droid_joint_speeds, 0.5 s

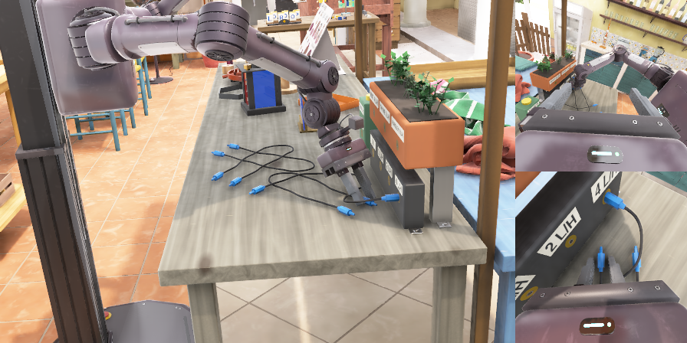R joints 97 41 -126 81 -68 -24 13, 584 -404 816, 27 -51 -82, -88 -48 0, 26. L joints 69 62 -39 110 -49 49 -91, 449 79 1235, -6 -98 -19, -98 2 18, 110. Torso joints 680. Base. Camera 155 -1510 1342, 17 92 -36, 98 -21 -8

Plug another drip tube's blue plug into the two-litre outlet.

[0.07, 0.07, 0.00, 0.11, -0.02, -0.02, -0.04, 1.00, 0.00, 0.00, 0.00, 0.00, 0.00, 0.00, 0.00, 0.00, 0.000, 0.000, 0.000, 0.000]
